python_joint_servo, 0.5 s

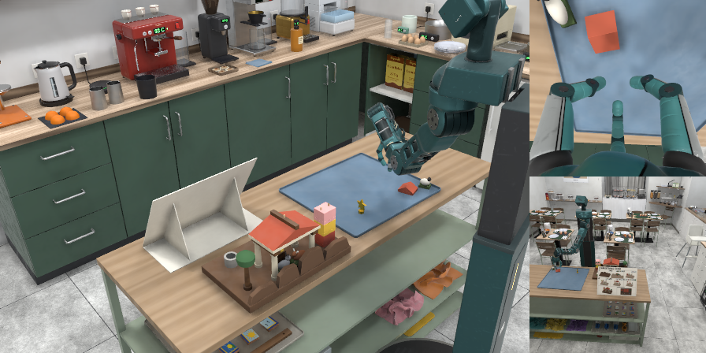R joints 40 36 78 -42 -107 -108, 406 -364 110, 0 1 -100, 61 79 1, 42, tips 0 -29 152, 26 15 152, -25 14 152. Torso joints 705. Base. Camera -361 1381 1111, 55 -68 -49, -79 -61 -4
arm.servo_j([0.697, 0.630, 1.370, -0.732, -1.876, -1.889])
arm.gripper.move(0.042)
arm.move_thumb(0.000, -0.029, 0.152)
arm.move_index(0.026, 0.015, 0.152)
arm.move_middle(-0.025, 0.014, 0.152)
torso.move(0.705)
base.move(0.000, 0.000, 0.000)

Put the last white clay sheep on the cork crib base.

arm.servo_j([0.937, 0.622, 1.333, -0.719, -1.820, -1.879])
arm.move_index(0.025, 0.015, 0.152)
